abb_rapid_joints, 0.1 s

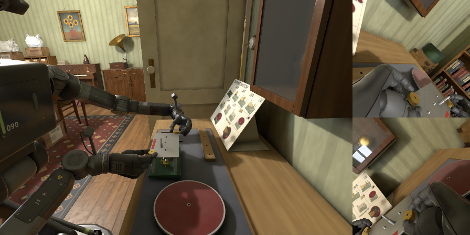R joints 24 20 -61 122 -40 -60 144, 454 46 110, 58 79 -19, 81 -59 0, 8, tips 14 32 123, 16 66 125, 7 44 64, -10 41 57, -22 41 52. L joints 52 42 -39 56 136 -78 -10, 543 222 110, -44 -88 -19, -89 45 0, 18, tips 15 -24 124, 15 -70 125, 7 -44 74, -10 -40 65, -22 -40 58. Torso joints 202. Base. Camera 564 -472 431, -3 94 -35, 100 2 -3
T_ROB_R: MoveAbsJ [24.0,20.1,-61.0,121.9,-40.3,-59.9,143.5], vmax, fine, tool0;
T_ROB_R: g_MoveTo 7.8;
T_ROB_R: Set_thumb [14.3,32.1,123.0];
T_ROB_R: Set_index [15.5,65.7,125.0];
T_ROB_R: Set_middle [6.5,44.2,64.3];
T_ROB_R: Set_ring [-9.7,41.0,57.3];
T_ROB_R: Set_little [-21.5,40.8,52.4];
T_ROB_L: MoveAbsJ [52.1,41.5,-38.9,56.1,136.5,-77.6,-10.5], vmax, fine, tool0;
T_ROB_L: g_MoveTo 18.0;
T_ROB_L: Set_thumb [15.5,-23.9,124.1];
T_ROB_L: Set_index [15.0,-70.2,125.4];
T_ROB_L: Set_middle [6.5,-43.6,73.5];
T_ROB_L: Set_ring [-9.7,-39.7,65.2];
T_ROB_L: Set_little [-21.6,-39.8,58.4];
Set_torso [201.5];
Set_base [0.0,0.0,0.0];

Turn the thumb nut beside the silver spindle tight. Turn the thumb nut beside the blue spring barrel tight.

T_ROB_R: MoveAbsJ [21.0,12.8,-61.4,119.5,-50.1,-68.9,143.8], vmax, fine, tool0;
T_ROB_R: g_MoveTo 0.0;
T_ROB_R: Set_thumb [18.8,62.6,109.2];
T_ROB_R: Set_index [21.5,32.7,109.0];
T_ROB_R: Set_middle [6.5,45.2,62.3];
T_ROB_R: Set_ring [-10.7,42.0,56.3];
T_ROB_R: Set_little [-21.3,41.2,51.4];
T_ROB_L: MoveAbsJ [52.2,41.5,-38.9,56.0,136.4,-77.6,-10.5], vmax, fine, tool0;
T_ROB_L: g_MoveTo 18.4;
T_ROB_L: Set_thumb [15.3,-23.8,124.1];
T_ROB_L: Set_index [14.9,-69.5,125.0];
T_ROB_L: Set_middle [6.5,-43.7,73.9];
T_ROB_L: Set_ring [-9.7,-39.7,65.3];
T_ROB_L: Set_little [-21.6,-38.8,59.4];
Set_base [0.1,-0.1,0.0];
